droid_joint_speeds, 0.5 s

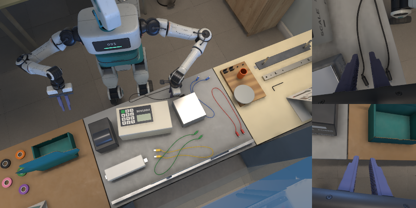R joints 38 69 -23 137 -115 104 40, 409 -332 210, 42 -11 -90, 13 -97 18, 24. L joints 43 76 -56 122 -101 83 137, 344 324 59, -3 -9 -100, -100 -6 3, 25. Torso joints 362. Base. Camera 907 164 1458, -34 3 -94, 13 99 -1

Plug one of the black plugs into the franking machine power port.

[0.00, 0.00, 0.00, 0.00, 0.00, 0.00, 0.00, 0.81, 0.17, -0.36, -0.22, 0.00, -0.63, 0.87, 0.46, 0.82, 0.000, 0.000, 0.000, 0.000]
